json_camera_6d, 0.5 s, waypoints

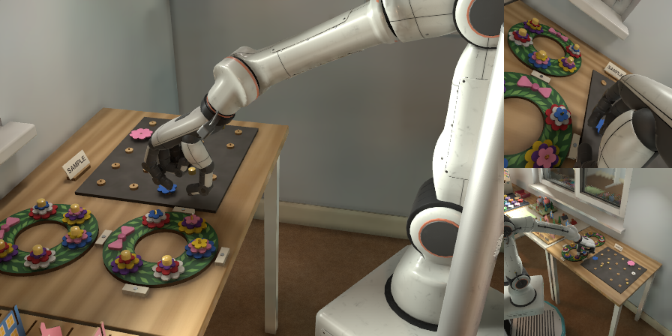R -143 48 1145, 1 86 50, -91 -20 36, 17, tips 24 40 155, 24 94 157, 9 62 105, -14 57 94, -31 56 84. Base. Camera 683, -2 -86 -52
{"arm": {"position": [-0.143, 0.048, 1.145], "rotation": [-0.415, 0.463, -0.783, -0.910, -0.200, 0.364], "gripper": 0.017, "thumb": [0.024, 0.040, 0.155], "index": [0.024, 0.094, 0.157], "middle": [0.009, 0.062, 0.105], "ring": [-0.014, 0.057, 0.094], "little": [-0.031, 0.056, 0.084]}, "base": [0.000, 0.000, 0.000]}

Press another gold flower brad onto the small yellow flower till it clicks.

{"arm": {"position": [-0.137, -0.007, 1.266], "rotation": [-0.675, 0.390, -0.626, -0.737, -0.343, 0.582], "gripper": 0.017, "thumb": [0.024, 0.040, 0.155], "index": [0.024, 0.093, 0.157], "middle": [0.009, 0.062, 0.105], "ring": [-0.014, 0.057, 0.094], "little": [-0.030, 0.056, 0.084]}, "base": [0.000, 0.000, 0.000]}
